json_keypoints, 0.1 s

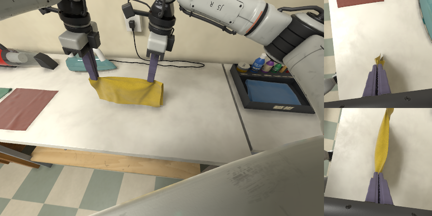R 511 -96 168, 8 20 -98, 93 -36 0, 2. L 588 108 167, 6 16 -98, 93 -36 0, 2. Base. Head -17 52. Camera 142 -23 466, 58 -18 -79, -30 -95 0
{"right": {"points": [501.5, -119.7, 285.6, 500.9, -91.8, 168.4, 521.0, -99.6, 168.5]}, "left": {"points": [580.7, 88.2, 285.5, 598.7, 104.0, 167.4, 577.9, 112.0, 167.4]}, "base": [0.0, 0.0, 0.000], "head": [-0.305, 0.912]}

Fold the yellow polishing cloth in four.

{"right": {"points": [475.7, -148.8, 270.6, 473.5, -124.7, 152.6, 492.3, -132.0, 152.5]}, "left": {"points": [554.1, 60.5, 271.3, 570.1, 72.5, 152.5, 550.8, 80.0, 152.5]}, "head": [-0.307, 0.911]}
